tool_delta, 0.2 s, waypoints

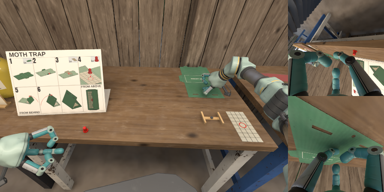R 361 498 667, -24 86 45, -97 -25 -2, 11, tips 0 2 146, 17 9 108, -17 10 108. L -277 431 235, 66 67 34, -74 64 18, 10, tips 0 0 147, 17 -9 109, -17 -9 108. Base. Camera 513, 0 64 77, 100 0 0

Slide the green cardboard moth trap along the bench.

R508521511500501500505t500490505i500500500m500500500 L500500501500500500501t500500499i500500500m500500500 B500500500
